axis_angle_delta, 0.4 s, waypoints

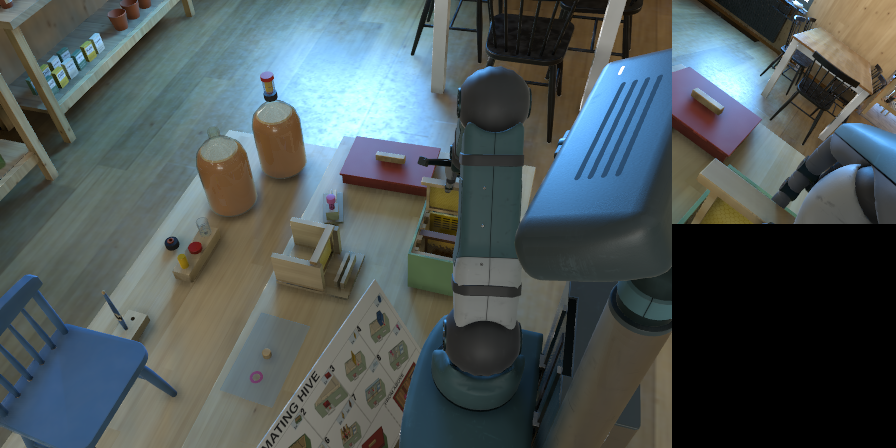R 194 -526 1071, 16 0 -99, 0 -100 0, 6, tips 16 32 124, 16 62 126, 7 45 63. Base. Camera 58 499 2065, 27 -62 -74, -95 -31 -8

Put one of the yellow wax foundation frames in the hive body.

position: -0.9 0.2 -2.9; rotation: -0.39 0.35 -0.85 0.9; gripper: 0.0; thumb: 0.1 1.2 -0.3; index: 0.2 -1.3 -0.5; middle: 0.0 0.0 0.0
